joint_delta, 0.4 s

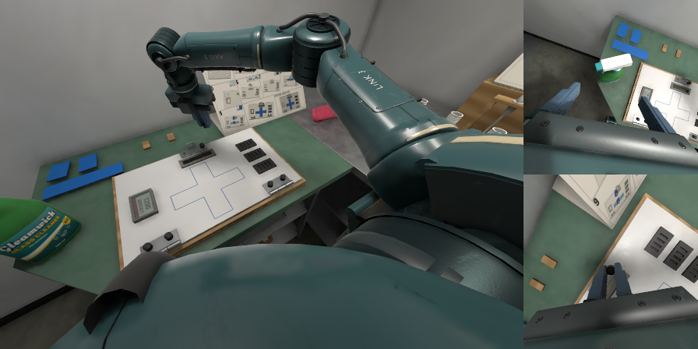R joints 102 18 -103 67 -91 87 -89, 600 -134 109, 18 -18 -97, -68 -73 1, 15. L joints 140 68 -99 120 -80 99 -122, 396 302 310, 46 7 -88, 14 -99 -1, 105. Torso joints 306. Base. Head -31 49. Camera 96 -40 418, 56 -34 -76, -52 -86 0

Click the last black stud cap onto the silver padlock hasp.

R467372507413494486508485 B500500500
